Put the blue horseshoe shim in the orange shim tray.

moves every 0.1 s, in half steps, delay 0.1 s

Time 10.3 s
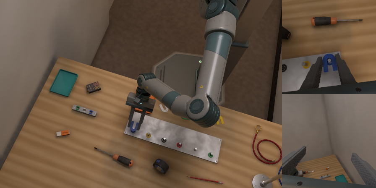C563 R493739541453507412417531547128e545814617 L523861387484586451405499531037e581760365

L532468606502516499500
L536482622503518498500
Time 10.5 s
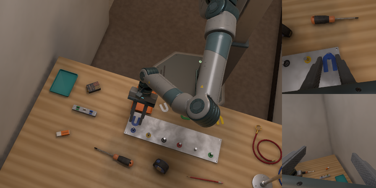C563 R493739541453507412417531547128e545814617 L526857396482586452406500535037e580760366

L537496627503518498500
L536506622503518498500
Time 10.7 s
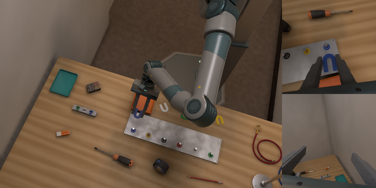C563 R493739541453507412417531547128e545814617 L528856403480586453408500539037e579762366

L535516614503518498500
L529524594502516499500
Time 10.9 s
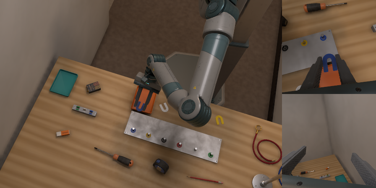C563 R493739541453507412417531547128e545814617 L530857413478587455410500543037e576768368

L523530574502512499500
L516530549502508499500
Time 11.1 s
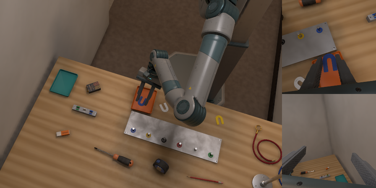C563 R493739541453507412417531547128e545814617 L533859420477587457412500547037e572774371

L510526529502506499500
L507518514
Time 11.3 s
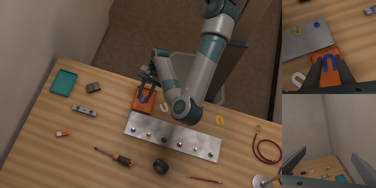C563 R493739541453507412417531547128e545814617 L534862424476587458413500549037e570780374

hold
hold
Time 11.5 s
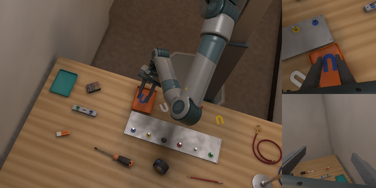C563 R493739541453507412417531547128e545814617 L534863425476588458413500550037e570780374

hold
hold
L501512502
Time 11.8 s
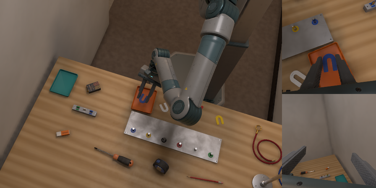C563 R493739541453507412417531547128e545814617 L534864425476588458414500550037e570781374

L501524502498500501500
L501536502
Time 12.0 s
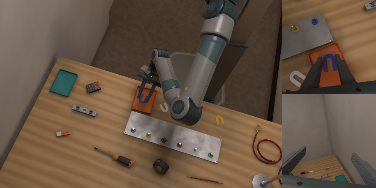C563 R493739541453507412417531547128e545814617 L534865425476588458414500550037e570781374

L503538501
L503534501e496512508
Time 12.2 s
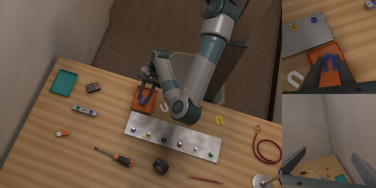C563 R493739541453507412417531547128e545814617 L534868425476587458414500550037e570782375

L501526502
L501514502
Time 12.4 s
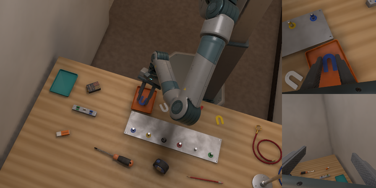C563 R493739541453507412417531547128e545814617 L534871425476587458414500550037e570784376

hold
hold
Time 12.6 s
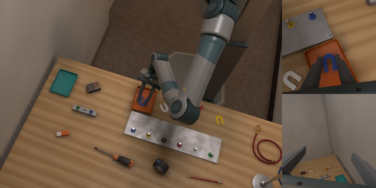C563 R493739541453507412417531547128e545814617 L534872425476587458414500550037e570784376

hold
L503498501500502500513
hold
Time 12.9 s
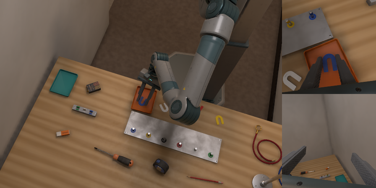C563 R493739541453507412417531547128e545814617 L534872425475587458414500550037e570784376

hold
L501498502
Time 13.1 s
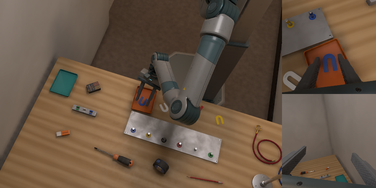C563 R493739541453507412417531547128e545814617 L534872425475587458414500551050e570784376

L501496502
L498486501
L494470499500500500508
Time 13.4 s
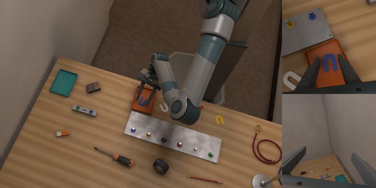C563 R493739541453507412417531547128e545814617 L534872425475587458414500551050e570784376

L485444496
L475422495
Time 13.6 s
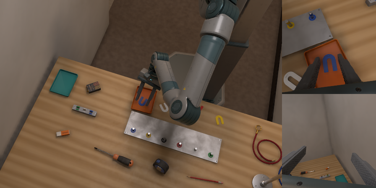C563 R493739541453507412417531547128e545814617 L534871425475587458414500551057e570783376

L464404497
L458398499
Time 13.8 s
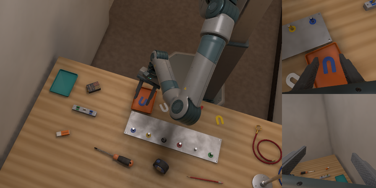C563 R493739541453507412417531547128e545814617 L532866424475587458414500551058e569780375

L459406503
L463420503
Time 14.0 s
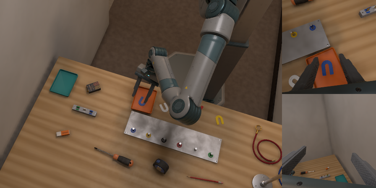C563 R493739541453507412417531547128e545814617 L529858424475587458414500551058e569777374

L471440503
L478458503
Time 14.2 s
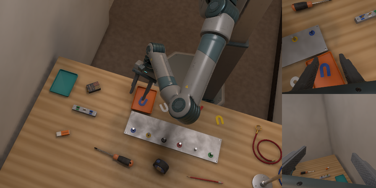C563 R493739541453507412417531547128e545814617 L525850424475587458414500551058e567773373

L488476503
L495486503
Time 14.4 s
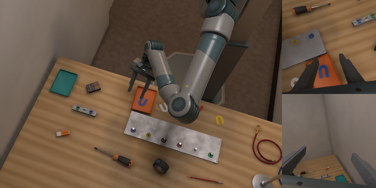C563 R493739541453507412417531547128e545814617 L523847424475588458414500551058e566773373

hold
hold
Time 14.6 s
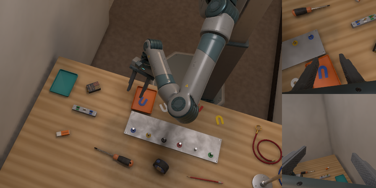C563 R493739541453507412417531547128e545814617 L523846424475587458414500551058e566773373

hold
hold
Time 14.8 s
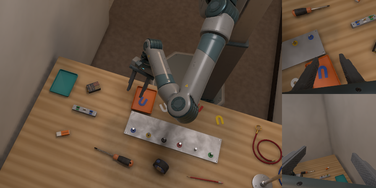C563 R493739541453507412417531547128e545814617 L523846425475587458414500551058e566773374

hold
hold
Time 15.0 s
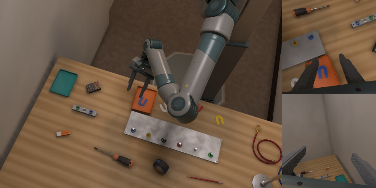C563 R493739541453507412417531547128e545814617 L523846425475587458414500551058e566773374

hold
hold
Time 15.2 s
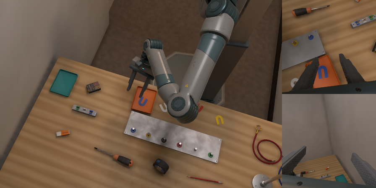C563 R493739541453507412417531547128e545814617 L523846425475587458414500551058e566773374

hold
hold
